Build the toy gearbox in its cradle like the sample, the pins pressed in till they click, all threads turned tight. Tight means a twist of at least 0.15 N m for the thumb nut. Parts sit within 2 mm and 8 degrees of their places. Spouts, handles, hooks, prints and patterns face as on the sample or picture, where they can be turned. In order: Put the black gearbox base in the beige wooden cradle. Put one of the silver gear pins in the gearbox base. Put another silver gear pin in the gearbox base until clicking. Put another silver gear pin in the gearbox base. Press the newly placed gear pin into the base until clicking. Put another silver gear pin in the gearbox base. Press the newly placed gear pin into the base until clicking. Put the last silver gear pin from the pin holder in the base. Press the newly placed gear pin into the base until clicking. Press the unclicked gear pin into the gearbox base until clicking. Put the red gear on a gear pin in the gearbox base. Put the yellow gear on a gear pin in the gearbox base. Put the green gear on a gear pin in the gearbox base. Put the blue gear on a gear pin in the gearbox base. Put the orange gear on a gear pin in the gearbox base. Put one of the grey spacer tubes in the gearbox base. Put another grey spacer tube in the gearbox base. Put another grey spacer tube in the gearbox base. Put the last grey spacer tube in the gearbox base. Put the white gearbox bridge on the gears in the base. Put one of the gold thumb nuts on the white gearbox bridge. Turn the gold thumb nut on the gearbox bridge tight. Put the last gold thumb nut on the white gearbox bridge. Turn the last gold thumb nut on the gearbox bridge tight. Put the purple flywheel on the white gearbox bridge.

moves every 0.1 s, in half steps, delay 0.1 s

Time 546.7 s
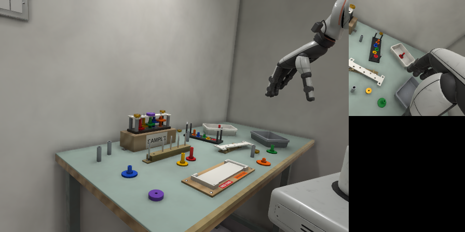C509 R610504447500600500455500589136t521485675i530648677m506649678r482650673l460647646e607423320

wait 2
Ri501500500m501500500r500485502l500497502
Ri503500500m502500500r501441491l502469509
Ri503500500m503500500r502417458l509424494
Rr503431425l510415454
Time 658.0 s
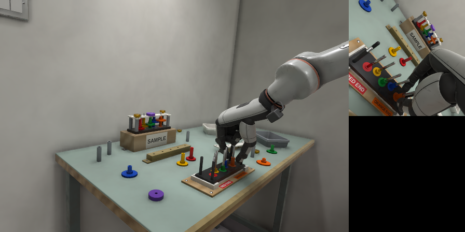C509 R550552400513595529422492562005t521547676i522585678m509562604r486557594l470556585e634456291

R503520499
R503516499m500500504
hold
Rm500500505
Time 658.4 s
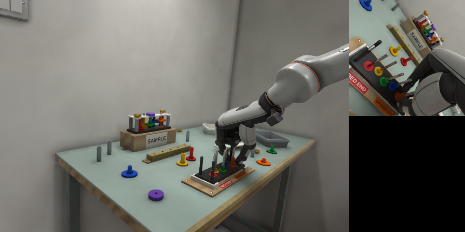C509 R550553400512595529422491561004t521547676i522585678m509561603r486557594l470556585e634456292

Rm500501506
R504510500
R504498500m500501507
R503480499
R502456501
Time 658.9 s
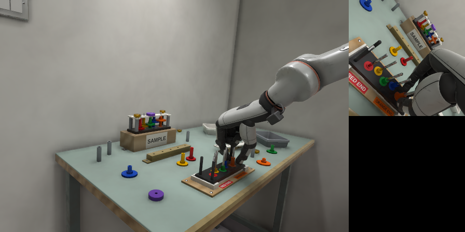C509 R550552400513595529422492562005t521547676i522585678m509562607r486557594l470556585e634456291

R502440501m500500499
R502442501m500499497
R500454500
R500466500m500500498
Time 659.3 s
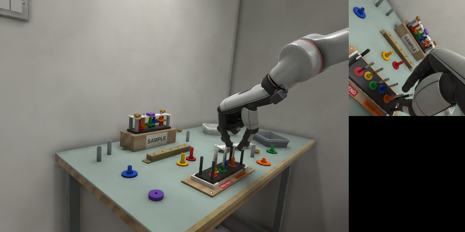C509 R550541400513595529422492562005t521547676i522585678m509562607r486557594l470556585e637456288

R500478500
R502490501
hold
hold
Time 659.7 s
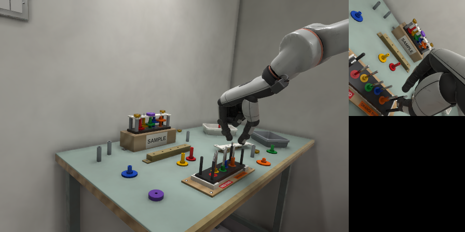C509 R550537400513595529422492562005t521547676i522585678m509562606r486557594l470556585e637457288

hold
Rt512506500i499510502m500500503
R501498498t547525491i497549499m498509536r500497514l500500503
Rt567549472i507591482m495563571r496527562l497506535
Rt556568451i511592468m494627551r490597572l486546561
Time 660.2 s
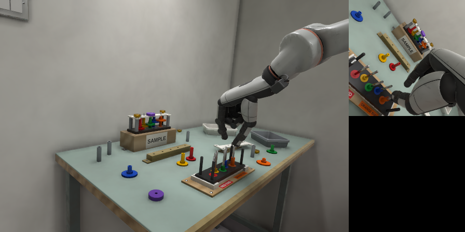C509 R550537400513595529422492562008t554562673i520617680m508565631r486554604l469555588e637457288

Rt516573440i512560467m499640497r490642528l479601543
Rt486554455i510525480m502589466r493616481l478605502
Rt493519482i506510490m503519488r500541481l484563478
Rt498500500i500496505m501494505r501506494l496520485
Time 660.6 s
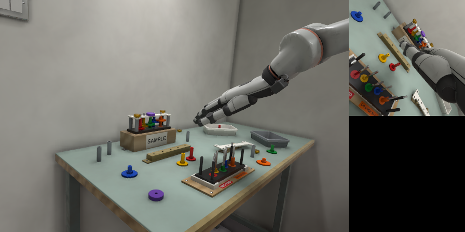C509 R550537400513595529422492562039t586644607i535697645m506713650r475697647l447660635e637457288

Rt500481514i489457530m499453525r501475516l498502498
Rt485465519i486409539m500387508r504418519l503464519
Rt468448513i492388523m502370461r508373479l516406507
Rt452440494i499417503m503411435r509396433l522395463
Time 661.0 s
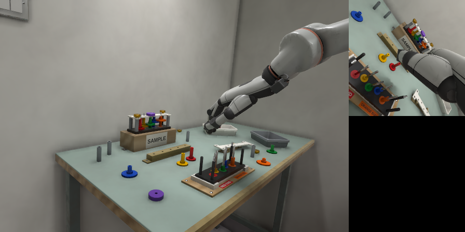C509 R550537400513595528422492562000t576618625i523632681m505619675r479635670l448645642e637457288

Rr505452431l515431441
Rt479478490m501495483l509482455
Rt490493496i501496499r500500490l504500484
Rt496497498i501496499m500499497r500500496l501501495
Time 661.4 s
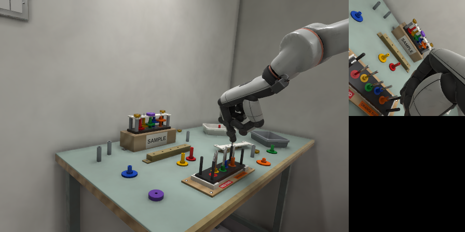C509 R550537400513595529422492562000t534566616i524572678m508562613r486557597l467554588e637457288

R499492497497500501500t498497499i500496499m500500492
R495484493496500503500t498498499
R483484480494500508500
R470490465488502512500
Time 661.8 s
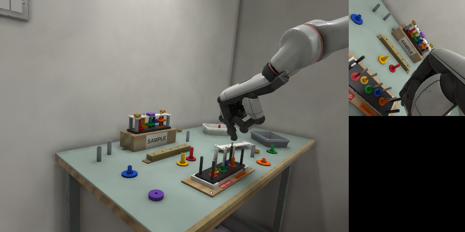C509 R549535399511596527422492562000t530563614i524568677m508562606r486557594l468555585e637457287

R460492454483504516500
R452492448481506520500
R456492449482506518500
R465494458486504515500
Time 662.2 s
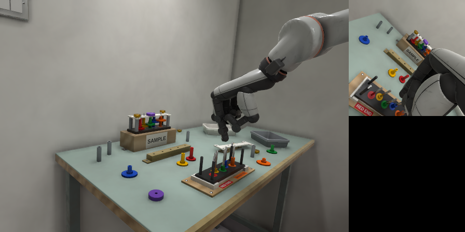C509 R539533388500599515425490566000t530562614i524568677m508562605r486557594l468555585e639457287

R473496469488502514500
R483498480491500509500
R492498489496500505500
hold
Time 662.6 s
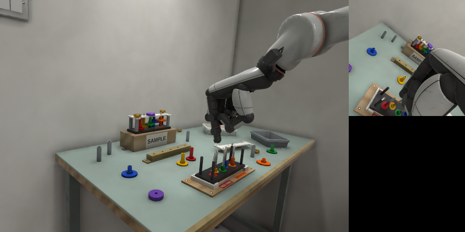C509 R533533381493599508427490567000t530562614i524568677m508562605r486557594l468555585e640457287

R501498498499500502500
hold
R502500501
R502512501
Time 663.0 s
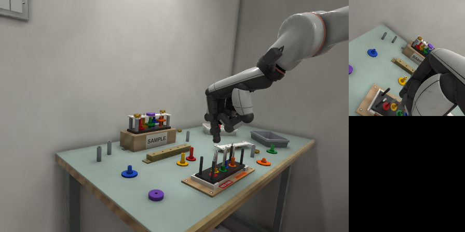C509 R533533381492599507427489568000t530562614i524568677m508562605r486557594l468555585e641457287

R500524500
R500530500
R502526501
R503522499
